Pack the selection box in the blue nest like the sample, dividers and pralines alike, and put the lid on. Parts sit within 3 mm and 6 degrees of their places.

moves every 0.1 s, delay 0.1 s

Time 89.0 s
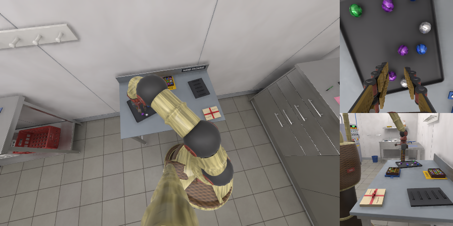C568 R439734353500600499595500531033e487584305

R499498494501497500500
R496498489501495500500
R496497487500495500500
R496497489500496500500
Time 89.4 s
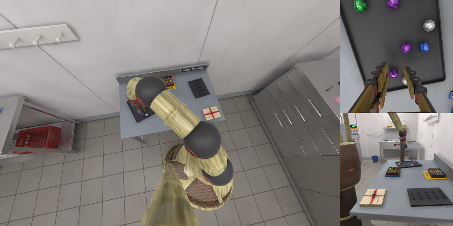C568 R438734351500600500593500536033e486583304

hold
hold
R501498499
hold
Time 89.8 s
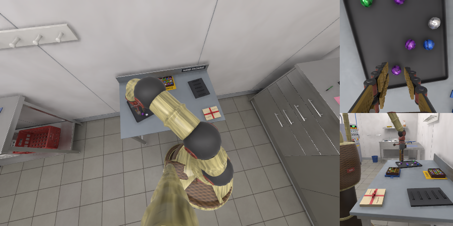C568 R437734349500600500593500538033e485583303

hold
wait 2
R500498498
hold
hold
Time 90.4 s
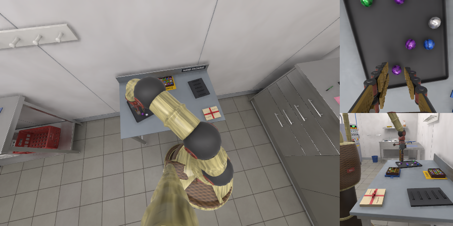C568 R437734349500600500593500538033e485583303

hold
R501505499
R502513499
R502515499
R501511499
